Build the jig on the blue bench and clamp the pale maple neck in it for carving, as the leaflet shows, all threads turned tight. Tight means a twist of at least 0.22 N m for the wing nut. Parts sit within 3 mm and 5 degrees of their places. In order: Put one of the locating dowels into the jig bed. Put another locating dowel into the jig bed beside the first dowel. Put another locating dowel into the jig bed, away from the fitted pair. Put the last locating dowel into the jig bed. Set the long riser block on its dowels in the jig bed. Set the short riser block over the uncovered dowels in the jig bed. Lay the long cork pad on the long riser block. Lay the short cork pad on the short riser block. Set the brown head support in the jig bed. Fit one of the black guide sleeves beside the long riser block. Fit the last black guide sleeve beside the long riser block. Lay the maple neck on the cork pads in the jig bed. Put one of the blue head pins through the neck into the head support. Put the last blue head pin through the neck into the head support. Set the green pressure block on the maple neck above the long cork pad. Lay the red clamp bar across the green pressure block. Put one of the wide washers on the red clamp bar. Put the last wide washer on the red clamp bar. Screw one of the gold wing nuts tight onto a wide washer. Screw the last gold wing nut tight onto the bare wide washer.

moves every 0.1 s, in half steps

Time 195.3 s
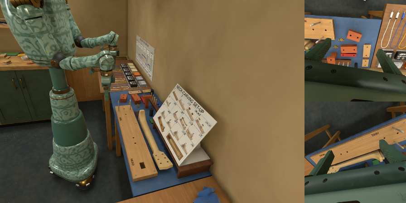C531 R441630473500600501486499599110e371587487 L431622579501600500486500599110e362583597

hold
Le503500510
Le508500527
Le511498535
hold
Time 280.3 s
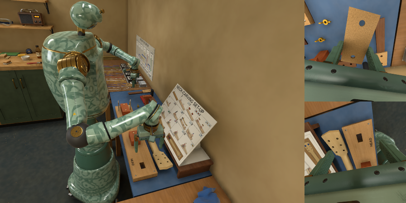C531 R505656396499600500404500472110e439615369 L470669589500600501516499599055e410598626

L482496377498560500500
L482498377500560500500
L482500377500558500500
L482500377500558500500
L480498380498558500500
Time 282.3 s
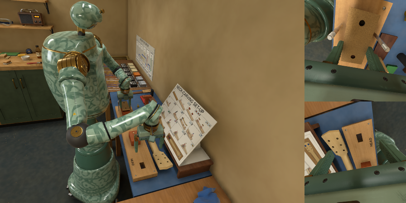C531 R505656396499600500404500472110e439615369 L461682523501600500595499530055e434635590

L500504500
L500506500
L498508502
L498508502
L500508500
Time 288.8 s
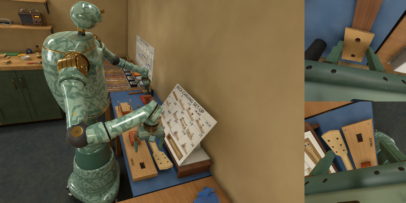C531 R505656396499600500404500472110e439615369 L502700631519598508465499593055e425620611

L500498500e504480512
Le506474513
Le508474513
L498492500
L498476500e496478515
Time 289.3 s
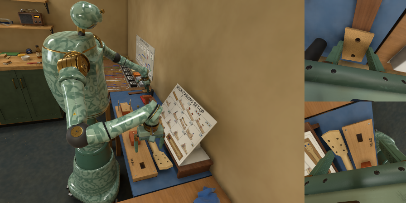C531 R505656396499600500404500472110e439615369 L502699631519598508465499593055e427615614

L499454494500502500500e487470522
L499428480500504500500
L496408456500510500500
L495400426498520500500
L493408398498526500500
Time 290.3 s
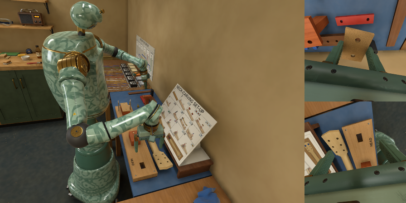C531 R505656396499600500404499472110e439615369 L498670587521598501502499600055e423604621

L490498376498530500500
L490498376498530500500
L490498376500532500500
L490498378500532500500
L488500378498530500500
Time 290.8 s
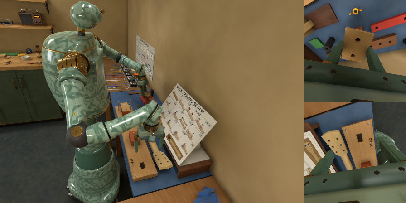C531 R505656396499600500404500472110e439615369 L496670555520598495530499596055e434614612

L488500376498530500500
L488498376500532500500
L490498378500532500500
L488498378498530500500
L488498378498530500500
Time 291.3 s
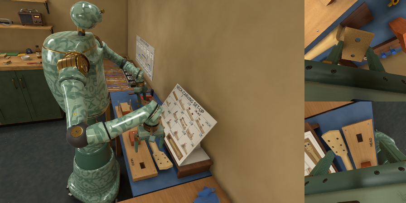C531 R505656396499600500404499472110e439615369 L493670523518598489555500584055e448622594

L488498378500530500500
L488498378500530500500
L488498378500532500500
L488498378498532498500
L488498378498530498500e521508398
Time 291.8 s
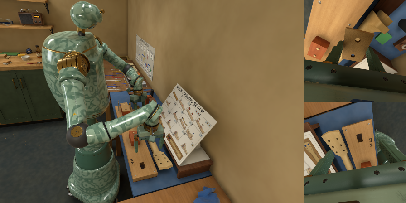C531 R505656396499600500404499472110e439615369 L490670490514598485576499565055e460625569

L486498379498530500500e515504395
L486500379500530500500e510498391
L488504378500530498500e511488393
L489514382498530498500e503484394
L490536388498528500500e489490397
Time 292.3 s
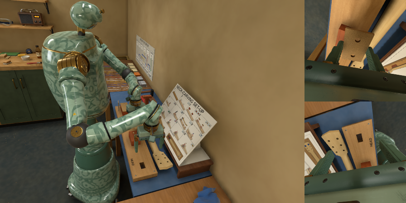C531 R505656396499600500404499472110e439615369 L487672459509598482591500541055e463623541

L490552402498524500500e476496404
L492552430498518498500e477496429
L496536460498512498500e488492459
L500518486
hold
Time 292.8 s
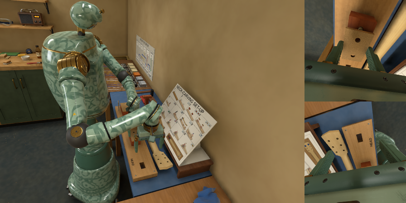C531 R505656396499600500404500472110e439615369 L486681445507598481595500530055e459621524

L500500502
hold
hold
hold
L499502504
L499502506
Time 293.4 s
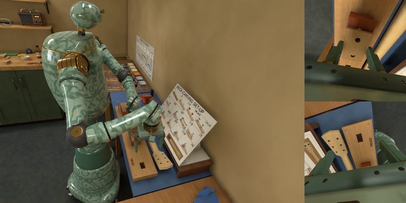C531 R505656396499600500404500472110e439615369 L486682446507598481595500530055e459621524

L497504508
L497504508
L497504510
L497502510
L497502508
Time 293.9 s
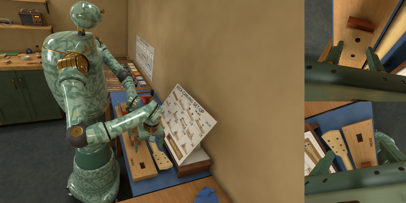C531 R505656396499600500404500472110e439615369 L485683448507598480595500530055e459622527

L497504508
L497506507
L498508502
L500508500
L500508500
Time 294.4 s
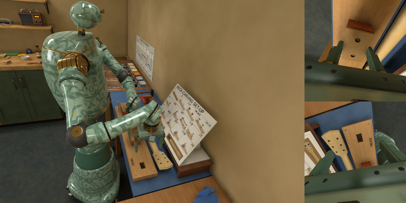C531 R505656396499600500404500472110e439615369 L485685449507598481595500530055e459623528

hold
hold
L500500500
hold
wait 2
L500500500500500500513
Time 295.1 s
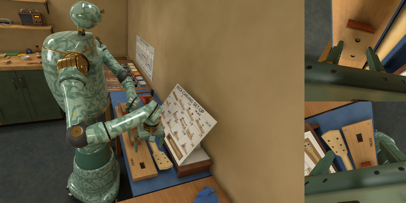C531 R505656396499600500404500472110e439615369 L485685449507598481595500530055e459623528

hold
hold
L498498500
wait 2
L500496500
L500484502
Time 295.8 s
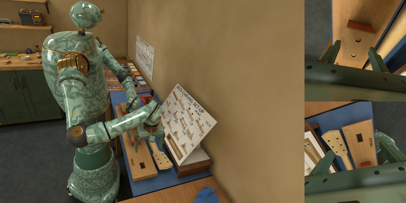C531 R505656396499600500404500472110e439615369 L485685449507598481595500530068e459623528

L499466504
L498438516500496500500
L495416535502492502500
L493404566502486502500
L491404592504482501500
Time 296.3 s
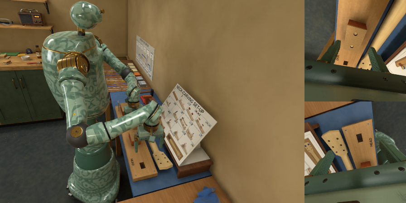C531 R505656396499600500404500472110e439615369 L484668456508598481593499536068e464620537

L488412611505478503500
L487426617505474503500
L487452621507474505500
L487476621507474505500
L487492621507474505500
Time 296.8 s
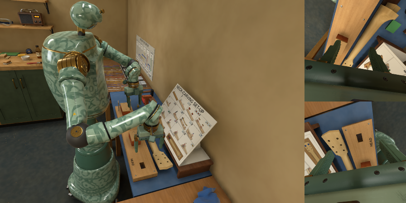C531 R505656396499600500404500472110e439615369 L481651486510599487583499555068e471610564

L485500621507474505500e477486606
L485502621505474505500e467488606
L485502621505474505500e457486605
L487500621505474505500e448482603
L485500621505474505500e440480600
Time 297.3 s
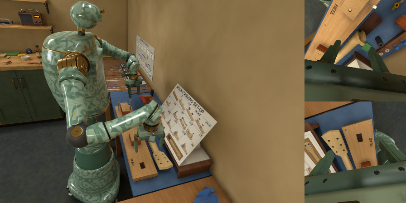C531 R505656396499600500404500472110e439614369 L478651517509599492568500573068e461607592

L485502621505474505500e431478597
L485502621505474505500e423476592
L485500619503474506500
L485502619503474506500
L487502619503474506500
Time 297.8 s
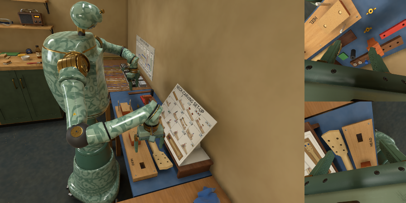C531 R505656396499600500404500472110e439615369 L474651549506600496550500587068e440600616

L487500619503474506500
L485500619503474506500
L485500617503476506500
L486500611503476504500
L488500599503478504500
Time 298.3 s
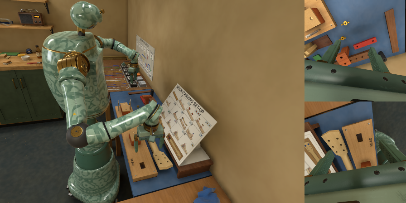C531 R505656396499600500404500472110e439615369 L471651579502600499529501596068e416588628

L493500574503484504500
L496498545502490502500
L497498521
hold
hold
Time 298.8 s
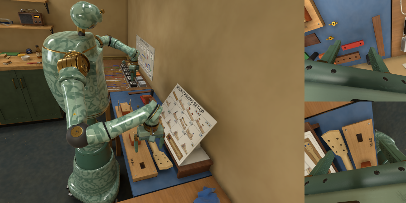C531 R505656396499600500404500472110e439615369 L469651590500600500521500598068e410584629

hold
B500501500
B498506500
L500500500 B496515500
B493526499
B491534499
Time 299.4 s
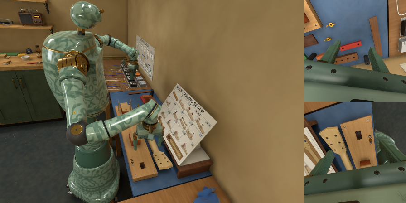C531 R503657401499600501404500472110e437615374 L468651595500600501521499598068e408584635

B490538499
B490539500
B491537500
B492532499
B494524499
